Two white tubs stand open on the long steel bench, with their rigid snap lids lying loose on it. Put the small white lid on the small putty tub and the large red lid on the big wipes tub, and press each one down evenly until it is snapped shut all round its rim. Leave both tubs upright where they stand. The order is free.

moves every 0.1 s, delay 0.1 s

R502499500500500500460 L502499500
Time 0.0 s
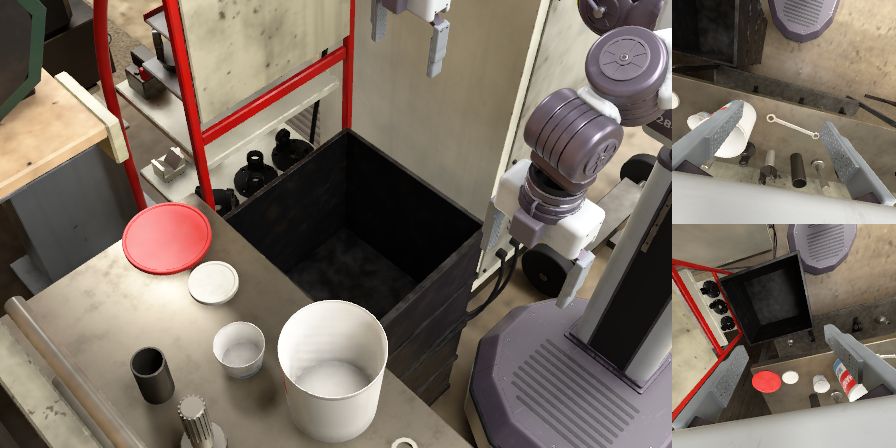C552 R527693483500600500569500427104e561609535 L558695384500600500569500427104e625607391

R498499499500499501460
R492500498500496503460
R481502496500492507460
R469503493500487511460
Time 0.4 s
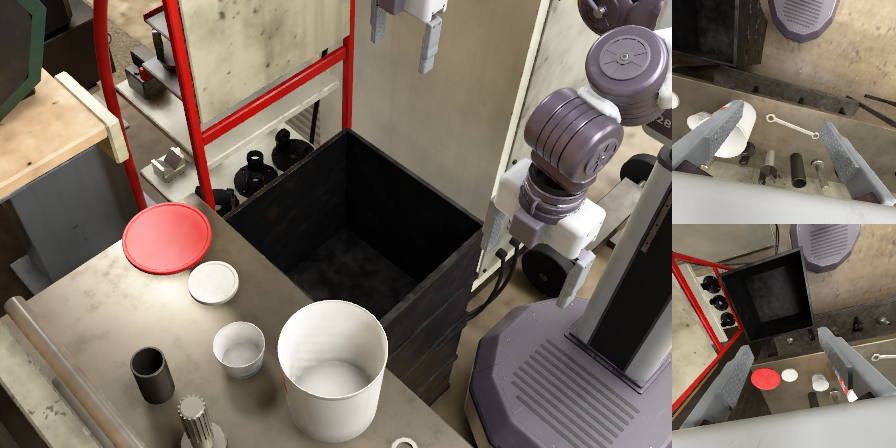C552 R524693482497600500571502430083e561609534 L558695384500600500569500427104e625607391

R456504489500482515460
R445504486500478519460
R440505484500475521460
R439504484500475522460
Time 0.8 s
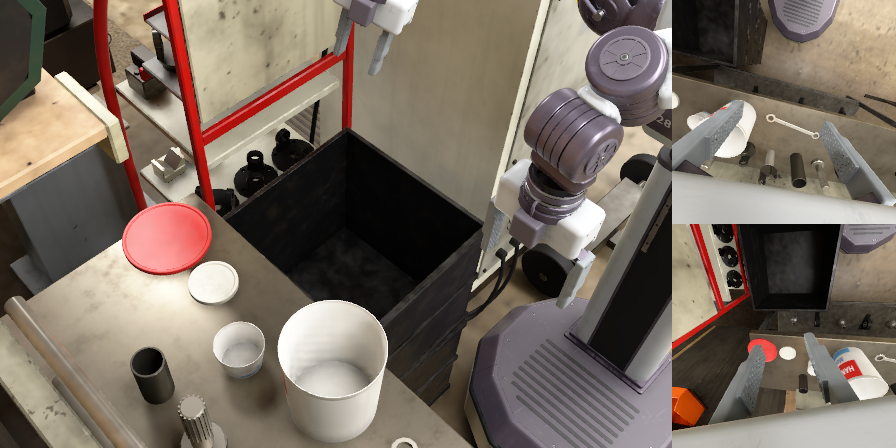C552 R501696477473596496586523455042e555611530 L558695384500600500569500427104e625607391

R439504483500475522460
R439503483500474522467
R440502482499474522500
R440502481499474523500
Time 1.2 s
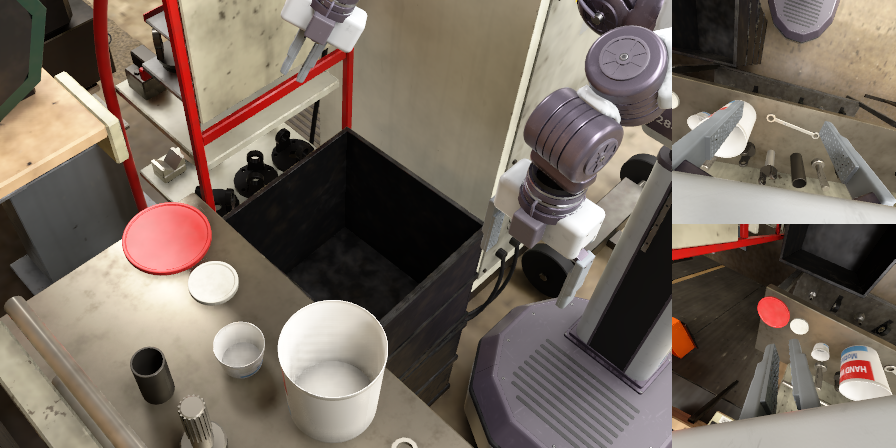C552 R476698471450585483587548488006e548619531 L558695384500600500569500427104e625607391

R441502481499475522500
R442502481499475522500
R443501481499475522500
R444500482499475523500
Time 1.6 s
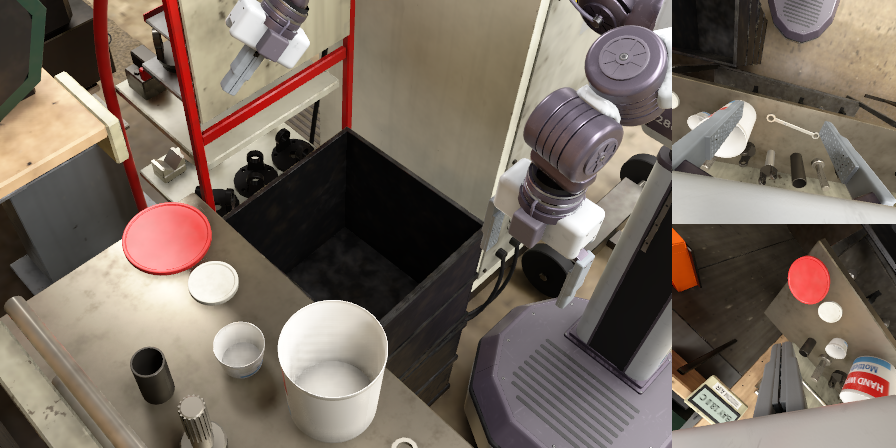C552 R451699463438569462569571516000e539632533 L558695384500600500569500427104e625607391

R448500484500476521500
R456499486500479519500
R468498489499484514500
R480498492499490510500
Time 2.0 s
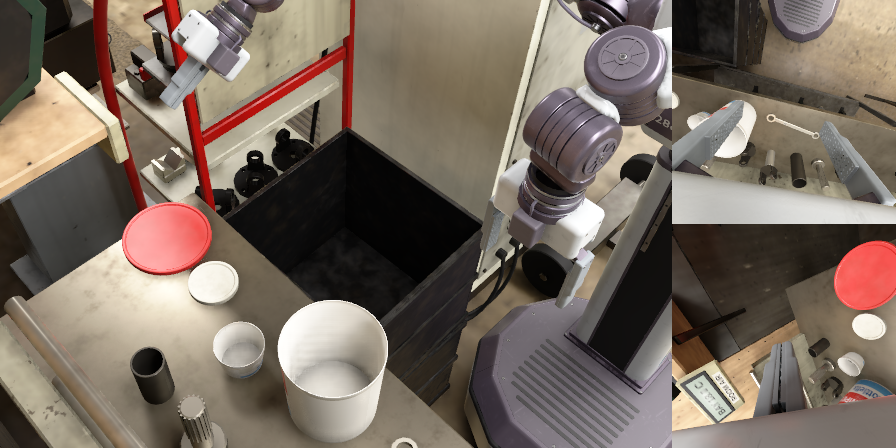C552 R434700458436555446545584532000e533640530 L558695384500600500569500427104e626607391

R492497496499494506500
R499497498
hold
hold
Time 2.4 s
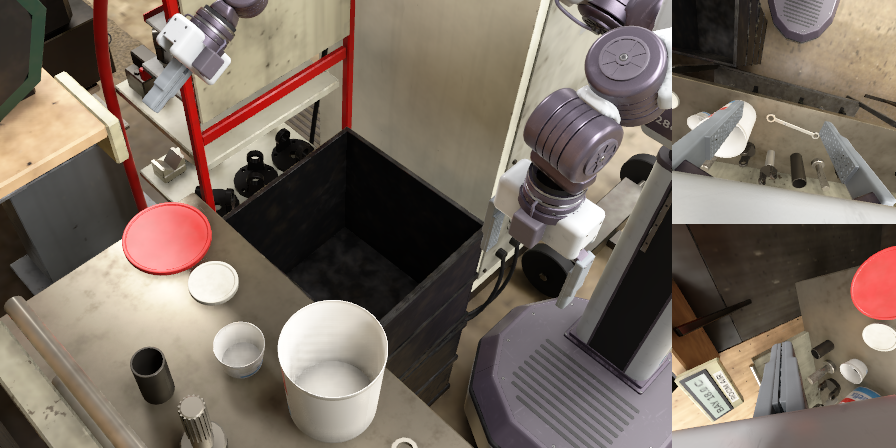C552 R429700456437550441536587535000e530645527 L558695384500600500569500427104e626607391

hold
hold
hold
R503497500
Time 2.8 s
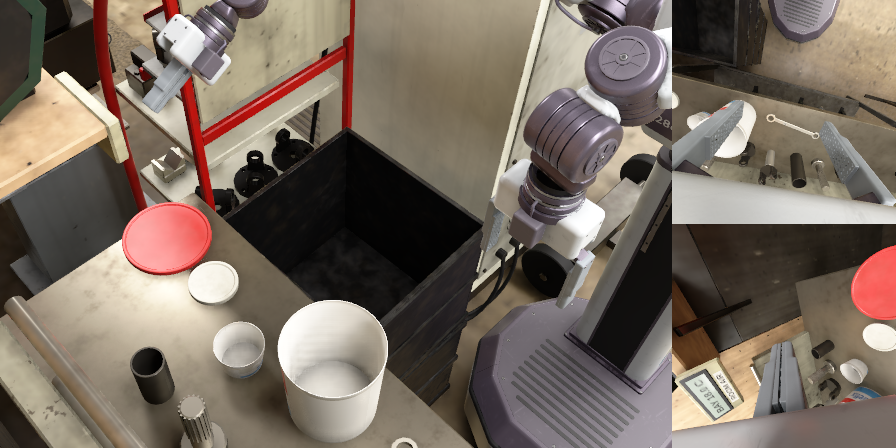C552 R429700456437550441536587534000e530645527 L558695384500600500569500427104e626607391

R504496500
R504497500
hold
hold
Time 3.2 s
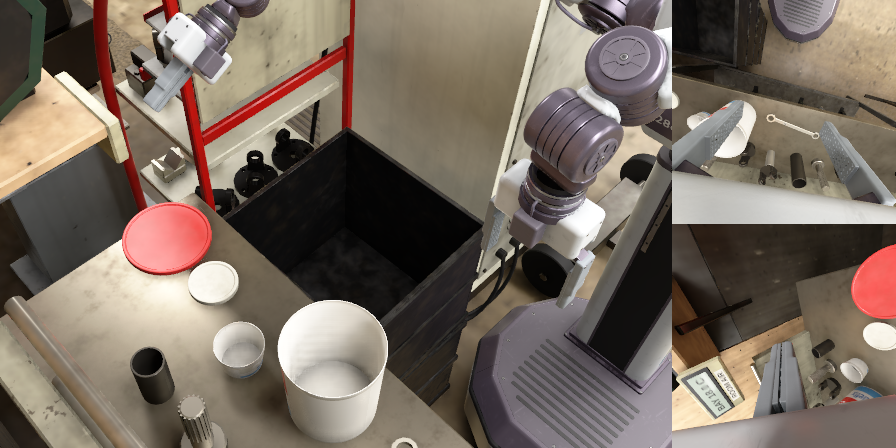C552 R430700456437550441536587534000e530645527 L558695384500600500569500427104e626607391

hold
R502500500 L502502500
R502504500e498505495 L502505500e496509501
R502509500e498511495 L502510500e497514501
R502515500e499517496 L502515500e497520501
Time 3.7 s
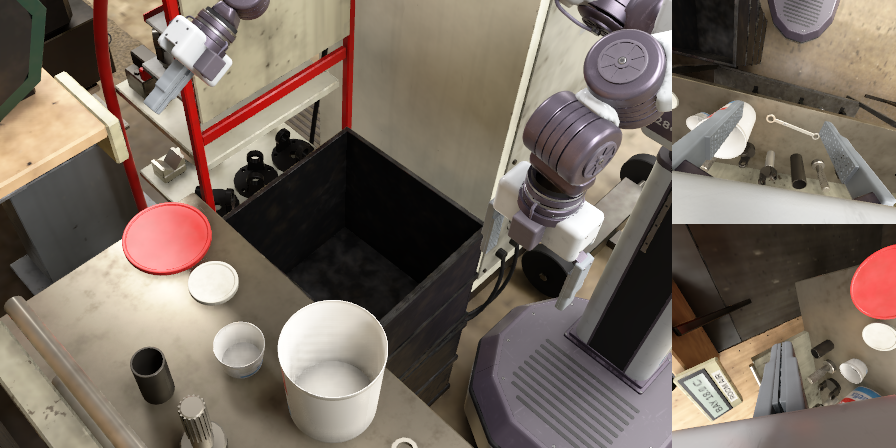C552 R430701456437550441536587534000e530645527 L558697384500600500569500427104e625608391

R502518500e498522497 L502520500e497523501
R502523501e498525497 L502524500e496526500
R502527501e497527497 L502528500e495527499
R502525500e497526497 L502526500e495526500
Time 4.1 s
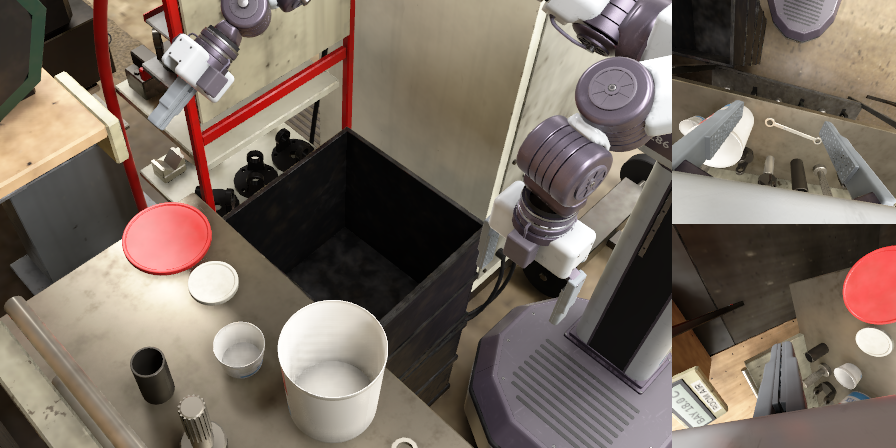C552 R430712456437550441536587534000e530655527 L558707384500600500569500427104e625618391

R502521500e498524497 L502522500e496525501
R503518500e499523497 L502520500e497524501
R503520500e498523497 L502521501e497524501
R502519500e498523497 L502520500e496524501
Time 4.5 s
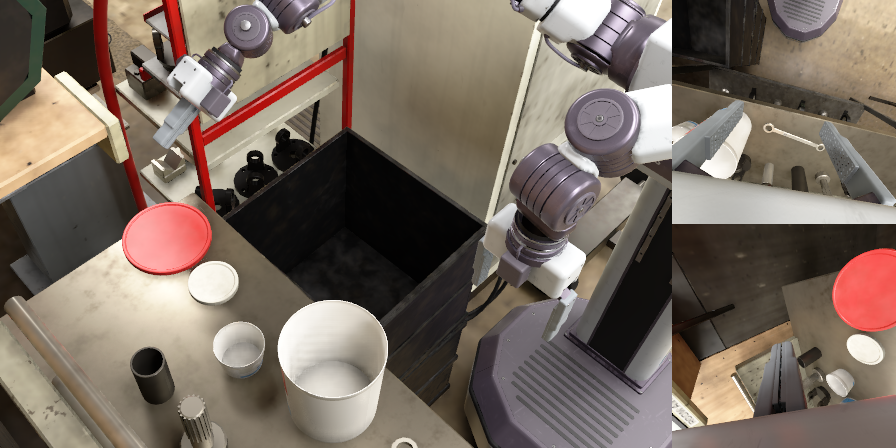C552 R430720456437550441536587534000e530663527 L558716384500600500569500427104e625625390

R502520500e498523496 L501521500e496524501
R502520500e498523497 L501520500e497524501
R502520500e498523497 L502521500e497524501
R502520501e498523497 L502520500e497524501
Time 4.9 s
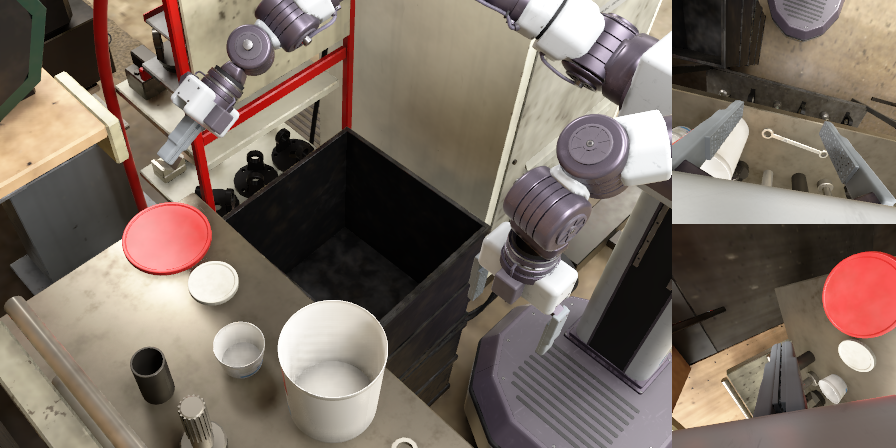C552 R430729456437550441536587534000e530671527 L558724384500600500569500427104e625634391

R502520501e498523497 L502522500e497524501
R502519500e498523497 L502520500e497524501
R502520500e498524497 L502521500e497525501
R502520500e498524497 L501521500e497525501
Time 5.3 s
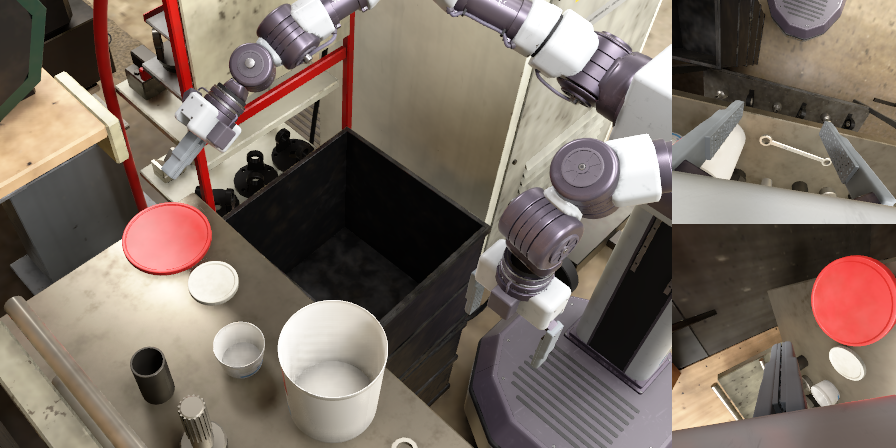C552 R430739456437550441536587534000e530683527 L558734384500600500569500427104e625645390

R502520500e498523497 L501521500e497524501
R502520500e498523497 L502521500e497524501
R502521500e498523497 L502521500e497524501
R502520500e498523497 L502521500e497524501
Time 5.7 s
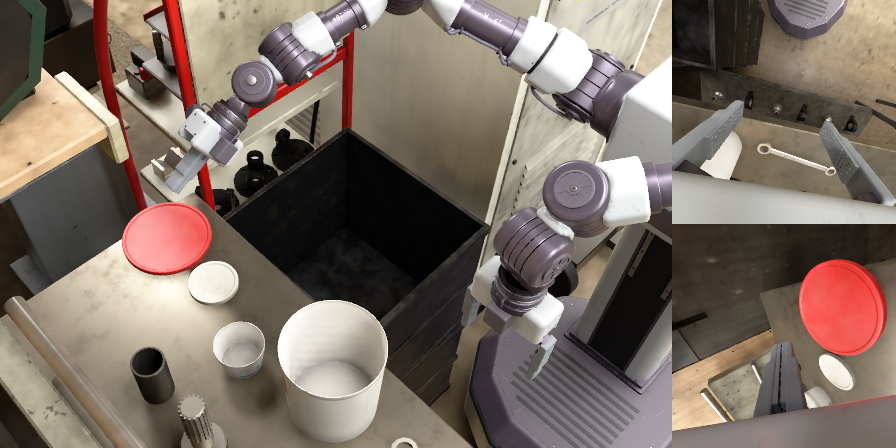C552 R430747456437550441536587534000e530689527 L558742384500600500569500427104e625652391

R502520500e498523497 L501521500e497524501
R502519500e498523497 L501521500e497524501
R502519500e498523497 L502520500e497524501
R501516500e499521497 L502517501e498523502
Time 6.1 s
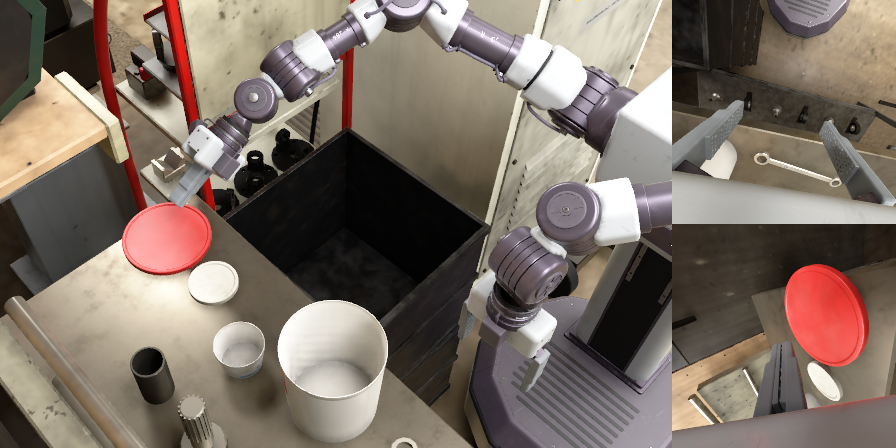C552 R430757456437550441536587534000e530701527 L558752384500600500569500427104e625663391

R502512500e499518497 L502512501e499520503
R502506501e499512497 L501507500e498513502
hold
hold
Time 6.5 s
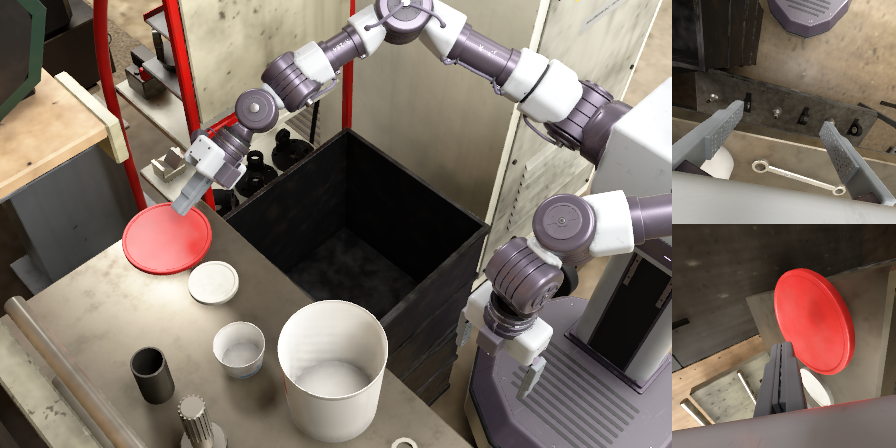C552 R430760456437550441536587534000e530705527 L558756384500600500569500427104e626668391

hold
L502501500
hold
hold
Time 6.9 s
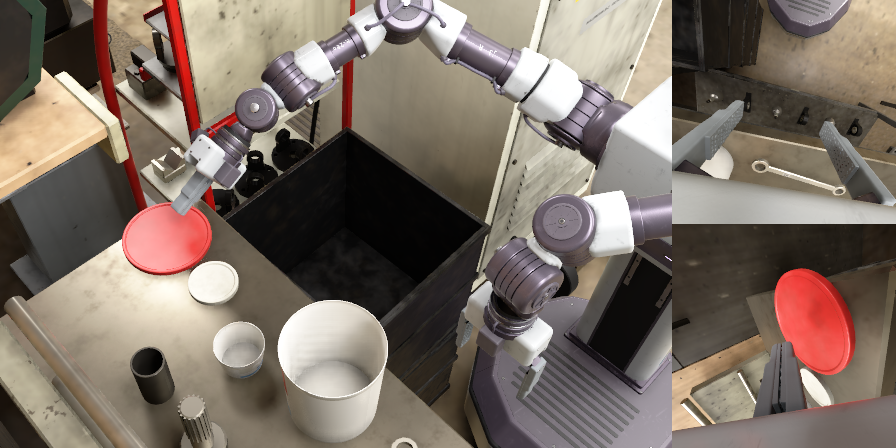C552 R430761456437550441536587534000e530705527 L558756384500600500569500427104e625668391

R502503500
R501508500
R500515500
R500519500
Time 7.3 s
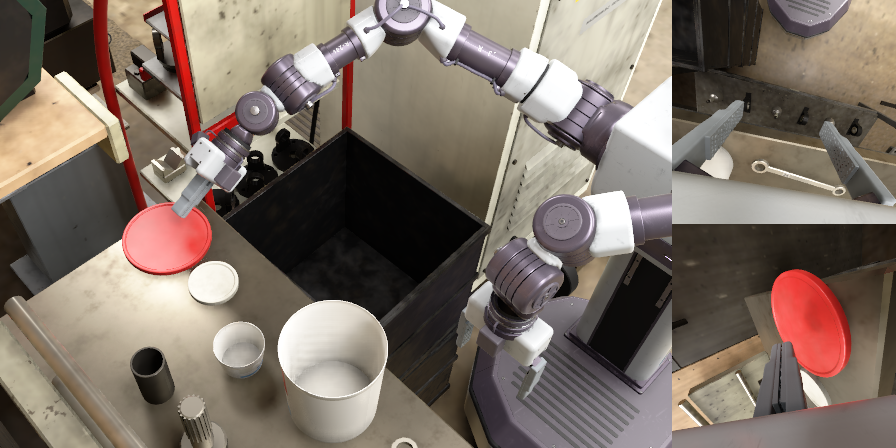C552 R430763456437550441536587534000e530706527 L558756384500600500569500427104e625668391

R500518500
R501514501
R504508502
R507503505
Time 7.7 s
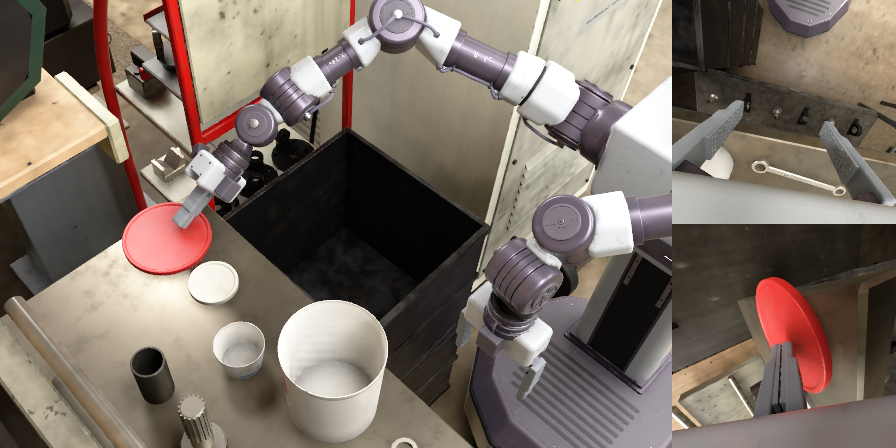C552 R429770456437550440536587534000e528710526 L558756384500600500569500427104e625668391

R512503511
R517503516
R520503519
R521503520
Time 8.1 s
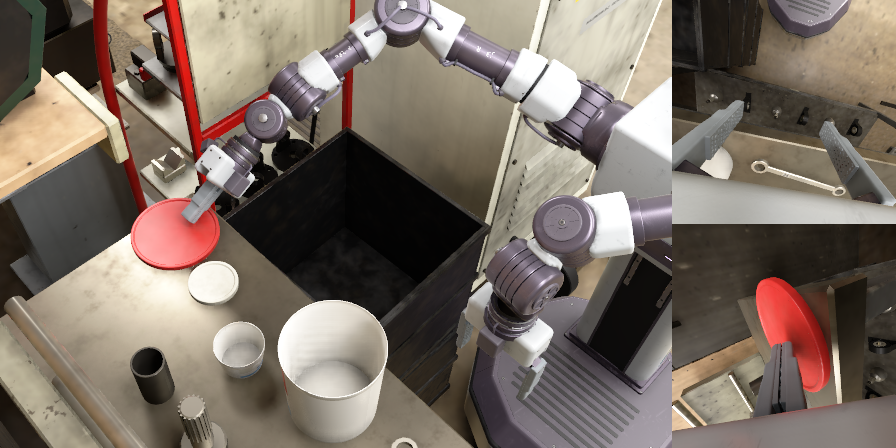C552 R435770461437549440536587534000e532710534 L558756384500600500569500427104e625668391

R518503517
R514504511
R508501506
R505496504
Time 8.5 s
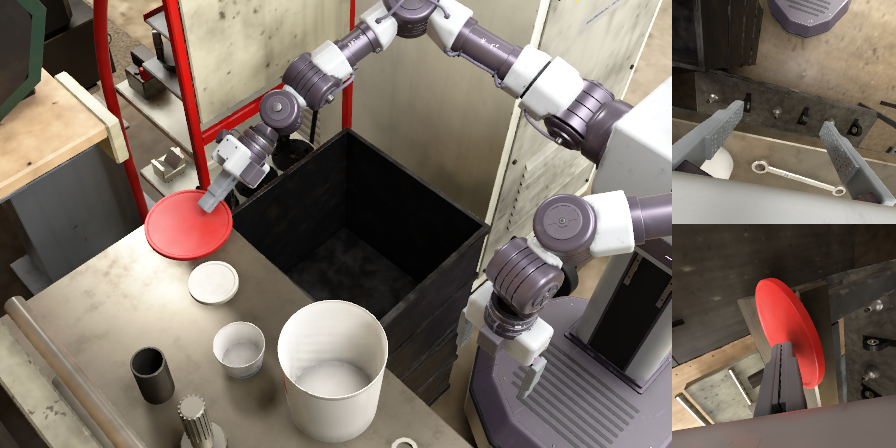C552 R439770465436549440535587534000e535712540 L558756384500600500569500427104e625668391

R507491506498500502500
R511486509494500506500
R515490514491500509500e516522529
R517495514490500510500e515515523
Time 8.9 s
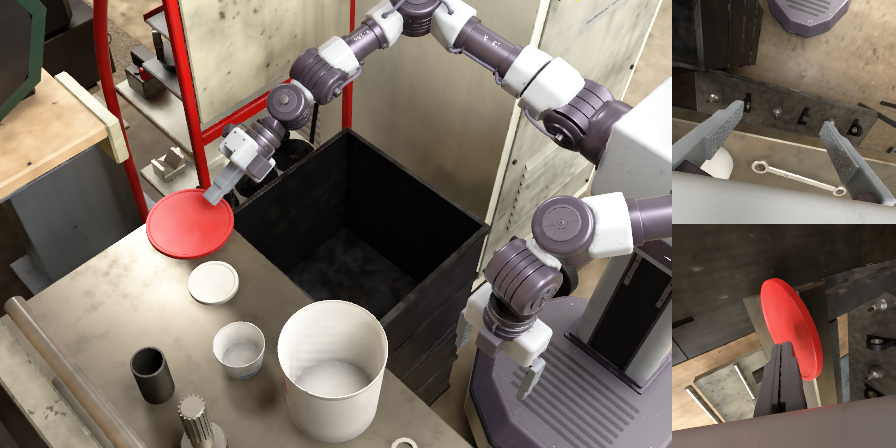C552 R443766469433541438530591528000e541717549 L558756384500600500569500427104e625668391

R519500514490500511500e511506515
R519502514489500512532e508504510
R516505514487500514500
R513509512485500515500
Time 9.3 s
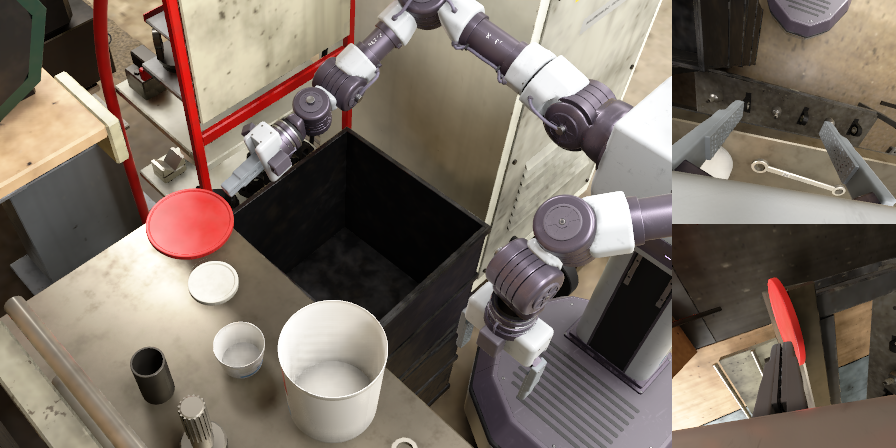C552 R449767474429523434516597516004e544717553 L558756384500600500569500427104e625668391

R508510508487500513500
R504508504491500509500
R503504501
R503501500498500502500
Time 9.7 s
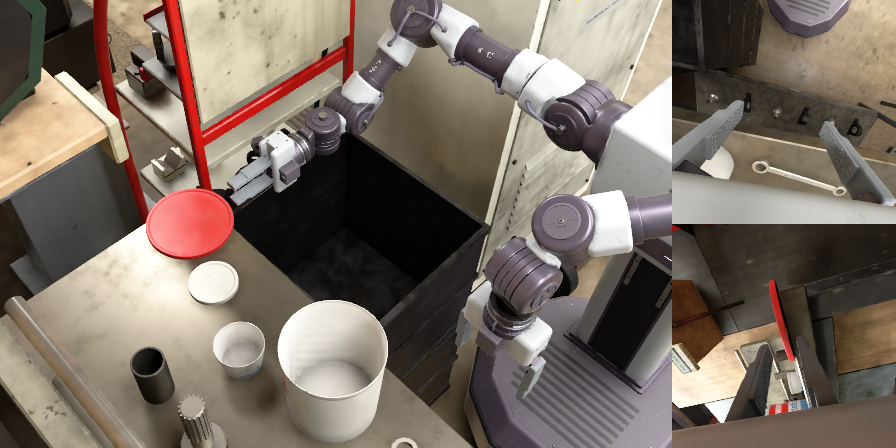C552 R451771477427501432501600501032e543731555 L558756384500600500569500427104e625668391

hold
hold
hold
hold
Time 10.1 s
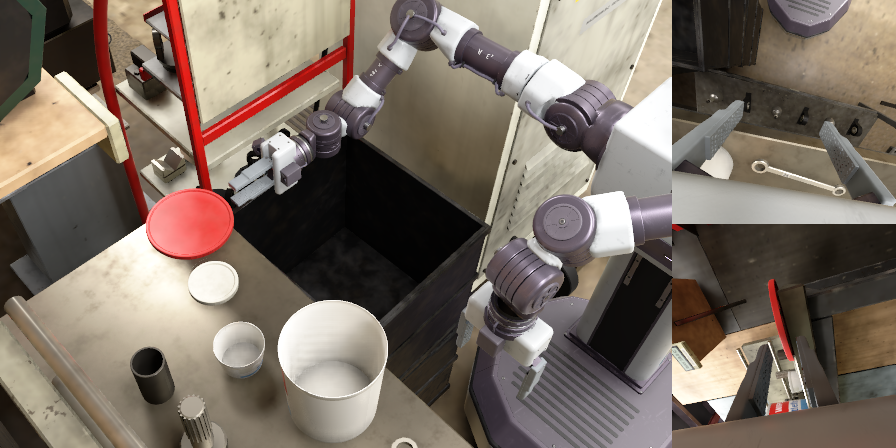C552 R452771477427500432500600500032e543732555 L558756384500600500569500427104e625668391

hold
R501499500
hold
hold
R501498500
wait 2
R496498495
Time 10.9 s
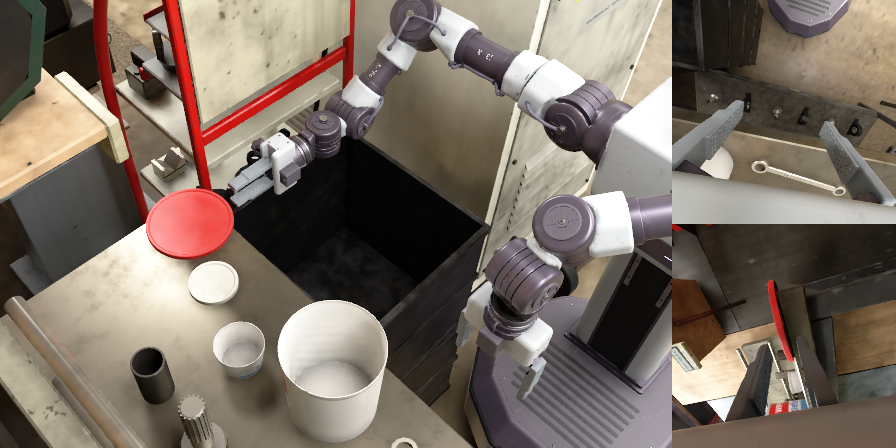C552 R451771477427500432500600500032e543732555 L558756384500600500569500427104e625668391

R491498490
R489497486
R490498487
R495497492
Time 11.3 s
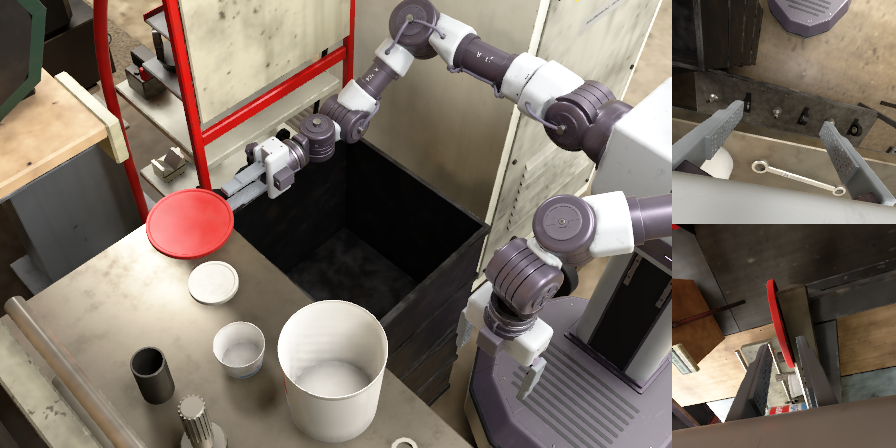C552 R448771474427500432500600500032e542737554 L558756384500600500569500427104e625668391

hold
R502498500
R502499501500500500468
hold
